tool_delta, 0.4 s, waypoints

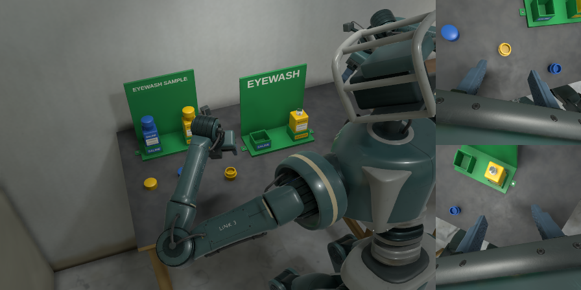R 372 704 1102, -31 93 21, 58 1 82, 73. L -35 808 879, 16 86 49, 99 -13 -9, 68. Base. Camera 997, -4 66 75, 100 6 0

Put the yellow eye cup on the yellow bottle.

R477511430487506530500 L479495631505488520500 B500500500
